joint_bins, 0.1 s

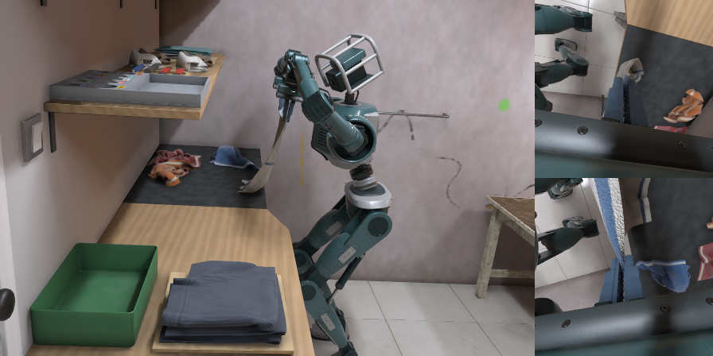R joints 128 30 -76 114 -54 103 1, 292 -79 1144, 15 0 -99, 99 0 15, 4. L joints 130 46 -77 119 128 -107 -8, 294 160 1147, 15 0 -99, 99 1 15, 4. Torso joints 318. Base. Camera 475 2026 1516, -6 -95 -31, -100 5 6

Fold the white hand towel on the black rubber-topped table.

142 127 122 118 133 130 120 0 142 125 121 117 132 126 122 0 127 128 128 128
